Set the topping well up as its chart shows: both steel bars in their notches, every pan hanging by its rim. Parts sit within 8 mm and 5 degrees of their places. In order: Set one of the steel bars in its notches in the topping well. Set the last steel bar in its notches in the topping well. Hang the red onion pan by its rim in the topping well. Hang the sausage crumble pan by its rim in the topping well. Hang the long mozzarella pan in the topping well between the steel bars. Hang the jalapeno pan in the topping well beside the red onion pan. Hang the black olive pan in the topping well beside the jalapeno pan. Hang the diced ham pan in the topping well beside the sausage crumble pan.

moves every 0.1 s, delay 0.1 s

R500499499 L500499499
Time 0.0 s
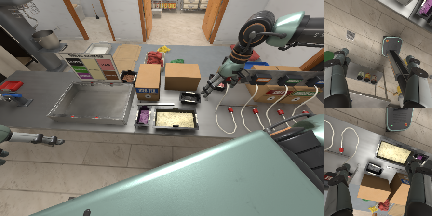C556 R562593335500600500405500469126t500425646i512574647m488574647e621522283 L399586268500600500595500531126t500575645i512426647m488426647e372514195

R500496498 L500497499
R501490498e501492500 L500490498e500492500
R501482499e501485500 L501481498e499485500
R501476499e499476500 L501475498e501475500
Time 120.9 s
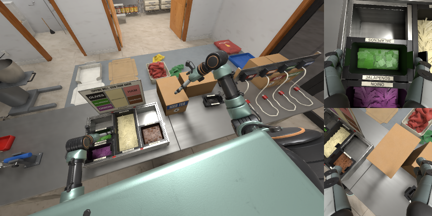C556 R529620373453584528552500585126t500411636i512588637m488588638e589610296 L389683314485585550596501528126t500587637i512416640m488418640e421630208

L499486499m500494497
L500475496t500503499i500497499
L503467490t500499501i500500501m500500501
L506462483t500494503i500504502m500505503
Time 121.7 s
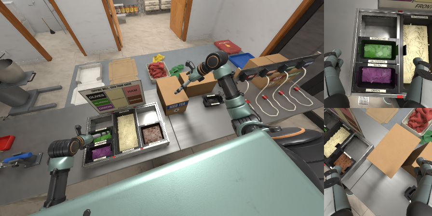C556 R529619373453584528552500585126t500411636i512588637m488588638e589610296 L393661303485585550596501528126t500589637i512413638m488412638e412625196

L501495495
hold
hold
hold
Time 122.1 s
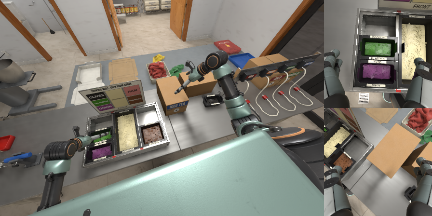C556 R529620373454584528552500585126t500411636i512588637m488588638e589611296 L393660302485585550596501528126t500590637i512412637m488412638e410624195

B500499500
B500496500
B501491500
B501485499
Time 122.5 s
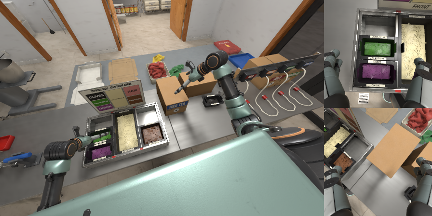C556 R529619373454584528552500585126t500411636i512588637m488588638e590611297 L393660302485585550596500528126t500590637i512412637m488412638e411624195

B501480499
B501475499
B502470499
B502466499
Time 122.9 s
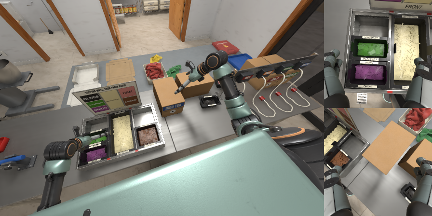C556 R529619373454584528552500585126t500411636i512588637m488588638e589611296 L393660302485585550596500528126t500590637i512412637m488412638e411624195

B502460499
B502457498
B502453498
B503449498
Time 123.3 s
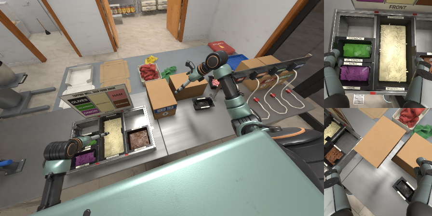C556 R529619373454584528552500585126t500411636i512588637m488588638e589611296 L393660302485585550596500528126t500590637i512412637m488412638e411624195

B503445498
B503442498
L501499499 B503438498
B503436497
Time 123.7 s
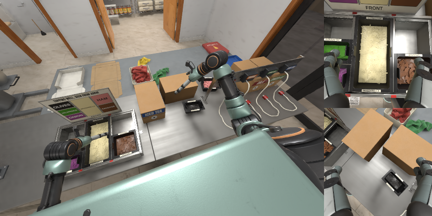C556 R529619373454584528552500585126t500411636i512588637m488588638e586611295 L393660302485585550596500528126t500590637i512412637m488412638e408624194

B503432497
B504430497
B504429497
B504428497
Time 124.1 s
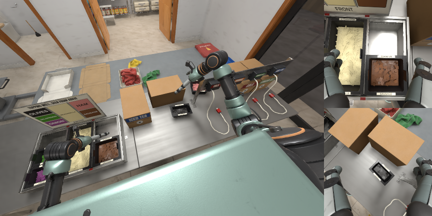C556 R529620373453584528552500585126t500411636i512588637m488588638e584611295 L393660302485585550596501528126t500590637i512412637m488412638e407624193

B504425498
B504425498
B503425497
B503425496
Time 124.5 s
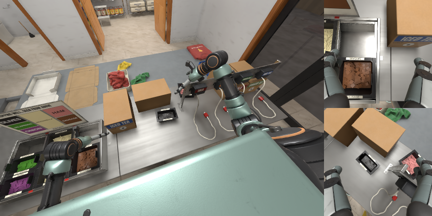C556 R529620373453584528552500585126t500411636i512588637m488588638e588610296 L393660302485585550596501528126t500590637i512412637m488412638e410624194

B504424497
B504426497
B504424497
B504427497
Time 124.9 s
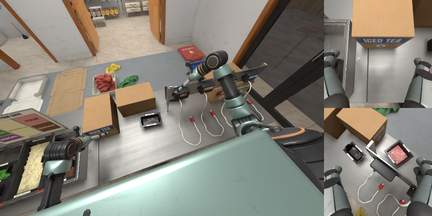C556 R529620373454584528552500585126t500411636i512588637m488588638e589611296 L393660302485585550596501528126t500590637i512412637m488412638e411624195

B504429498
B504429498
B503432497
B503435497
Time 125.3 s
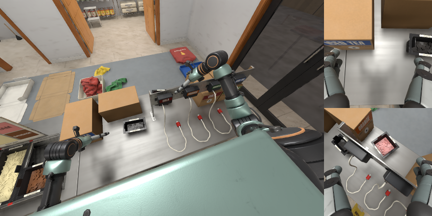C556 R529620373453584528552501585126t500411636i512588637m488588638e588610296 L393660302485585550596501528126t500590637i512412637m488412638e410624194

B503436497
B503439498
B503445498
B503448498
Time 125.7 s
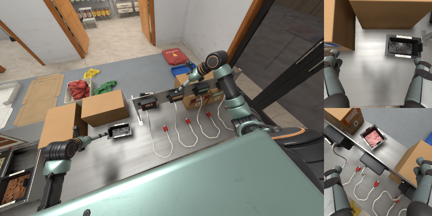C556 R528620373453584528552501585126t500411636i512588637m488588638e585610295 L392660302485585550596501528126t500590637i512412637m488412638e407624193

B503451498
B502454498
B502460499
B502463499
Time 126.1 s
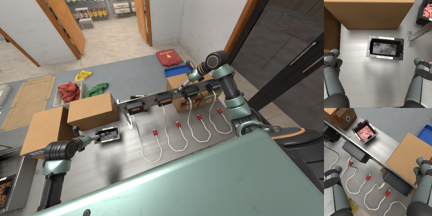C556 R529620373453584528552501585126t500411636i512588637m488588638e588610296 L393660302485585550596501528126t500590637i512412637m488412638e410624194

B502467499
B501472499
B501477499
B501483499
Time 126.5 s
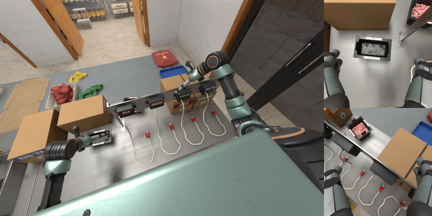C556 R529620373453584528552501585126t500411636i512588637m488588638e588610296 L393660302485585550596501528126t500590637i512412637m488412638e410624194

B501488499
B501493500
hold
hold
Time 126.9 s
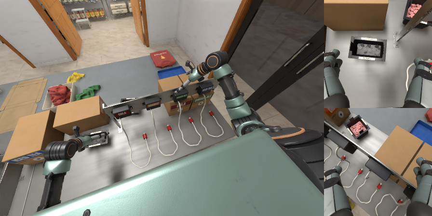C556 R529620373453584528552501585126t500411636i512588637m488588638e588611296 L393660302485585550596501528126t500590637i512412637m488412638e410624195

hold
hold
hold
hold
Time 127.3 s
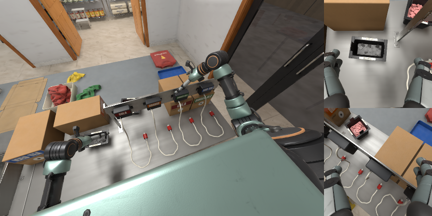C556 R529619373454584528552500585126t500411636i512588637m488588638e589611296 L393660302485585550596500528126t500590637i512412637m488412638e411624195

hold
hold
hold
L492507503500501500500
L485516507
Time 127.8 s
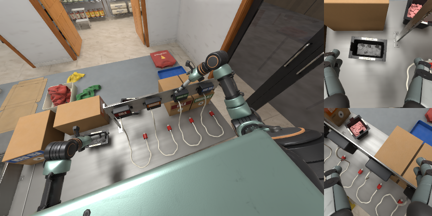C556 R529620373454584528552500585126t500411636i512588637m488588638e589611296 L392661303485585550596500527126t500590637i512412637m488412638e410624195

L475525513500502500500
L470530516500503499500
L474526513500503500500
L481519509500502500500
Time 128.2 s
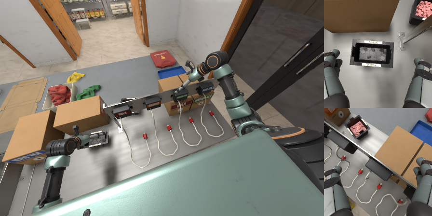C556 R529620373454584528552500585126t500411636i512588637m488588638e589611296 L382672308488586550597500524126t500590637i512412637m488412638e406624202

L491508504
hold
hold
L501499498
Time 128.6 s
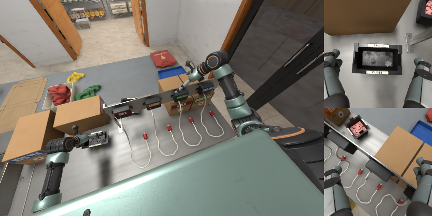C556 R529619373454584528552500585126t500411636i512588637m488588638e589610296 L379675310488586550597500523126t500590637i512412637m488412638e406624203

L501501499t500502498i500497498m500497498
L501507500
L501514500t500502498
L501519499
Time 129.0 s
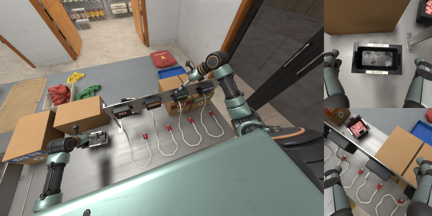C556 R529620373454584528552500585126t500411636i512588637m488588638e589611296 L379678310488586550597500523126t500591635i512410636m488410636e408625204

L501521499
L501520499
L501516499
L500512499
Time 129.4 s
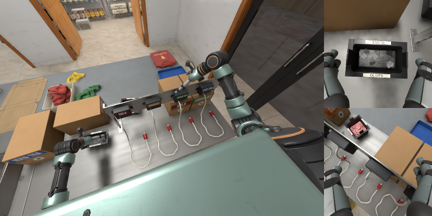C556 R529619373454584528552500585126t500411636i512588637m488588638e589610296 L379686310488586550597500523126t500592634i512409636m488409636e411627206

L500507499
L500503499
hold
hold
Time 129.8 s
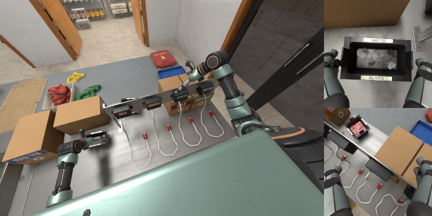C556 R529620373454584528552500585126t500411636i512588637m488588638e589610296 L379689310488586550597500523126t500592634i512409636m488409636e412627206

Lt500496503i500505503m500505503
Lt500488508i500512508m500513508
Lt500488508i500512508m500513508
Lt500499500i500502501m500502501
Lt500499500i500498498m500501500
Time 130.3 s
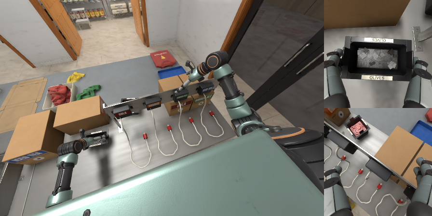C556 R529620373454584528552500585126t500411636i512588637m488588638e589611296 L379689310488586550597500523126t500586639i512417641m488415640e412627206

Lt500498501i500498498
Lt500492504i500504502m500506503
Lt500492504i500506503m500507504
Lt500492504i500506503m500508504
Lt500492504m500508504
Lt500491504i500505502m500509504
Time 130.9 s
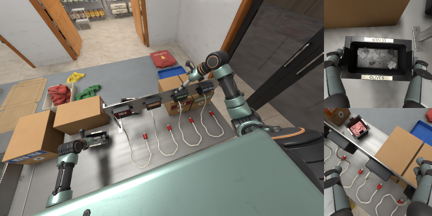C556 R529620373454584528552500585126t500411636i512588637m488588638e589610296 L379689310488586550597500523126t500583640i512418641m488416640e412627206

R501499499 L500499499t500490505i500506503
R504499499500498500500 L500495499i500507503m500510505
R508498500500495500500 L500490499t500489505m500510505
R515497502500491500500 L501480500t500488505i500508503m500511505
R522497503500487500500 L501472500500499500500t500487506i500508504
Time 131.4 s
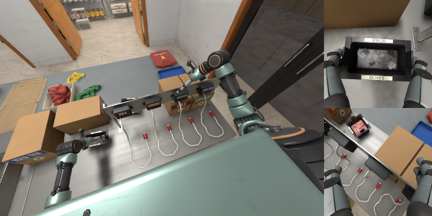C556 R532619373452584525546500589126t500411636i512588637m488588638e593608297 L379686310488586550597500523126t500583640i512419641m488416640e411626205

R528496504501484500500 L501463499t500486506i500509504m500513506
R530496504501482500500 L501458499499498500500
R531496504500482500500 L500455499499497500500t500484506i500511504m500514506
R529496504500482500500 L499456500499497500500
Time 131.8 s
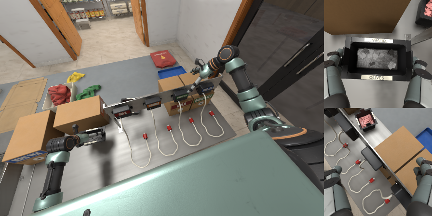C556 R544618376447584512522500598126t500411636i512588637m488588638e599600299 L379669310487586549596500526126t500583640i512419642m488417640e404623204

R528496504500482500500 L500460499499498500500t500483507i500512505m500516507
R527496504500483500500 L500462499500498500500
R522497503500487500500 L500470499t500481507i500513505m500517507
R514498501500491500500 L500480499500499500500
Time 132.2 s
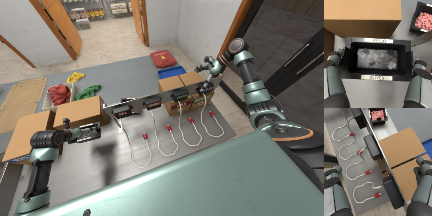C556 R555617377445584499499500600126t500411636i512588637m488588638e599595304 L379654310485587548596501529126t500583640i512419642m488417641e398620205

R507499499 L500490498t500479508i500515505m500518507
R502499499501498499500
Lt500477508i500516506m500520508
R500498498500500500500 L500499499
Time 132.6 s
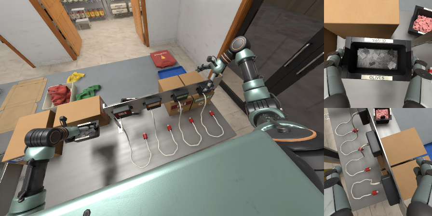C556 R557617378446584497494500600126t500411636i512588637m488588638e598595305 L379652310485587547596500530126t500583640i512419642m488417641e397619205

hold
hold
hold
B501501505
B503501514
